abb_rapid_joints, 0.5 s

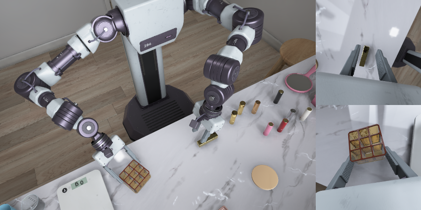R joints 29 75 -31 114 -46 -15 -95, 548 -351 24, 67 30 -68, 41 -91 0, 83. L joints 100 3 -94 68 -76 16 -110, 572 -67 81, 2 -27 -96, -100 -4 -1, 42. Torso joints 564. Camera 917 -331 880, -55 20 -81, 44 89 -9
T_ROB_R: MoveAbsJ [28.7,74.5,-31.1,114.0,-45.7,-14.7,-94.6], vmax, fine, tool0;
T_ROB_R: g_MoveTo 82.8;
T_ROB_L: MoveAbsJ [100.0,3.0,-93.6,68.0,-75.6,15.6,-109.5], vmax, fine, tool0;
T_ROB_L: g_MoveTo 42.1;
Set_torso [564.1];

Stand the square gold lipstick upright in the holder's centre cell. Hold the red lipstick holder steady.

T_ROB_R: MoveAbsJ [28.7,74.4,-31.2,114.1,-45.7,-15.0,-94.8], vmax, fine, tool0;
T_ROB_R: g_MoveTo 78.0;
T_ROB_L: MoveAbsJ [106.4,-13.9,-115.9,51.8,-78.5,29.6,-114.6], vmax, fine, tool0;
Set_torso [565.3];
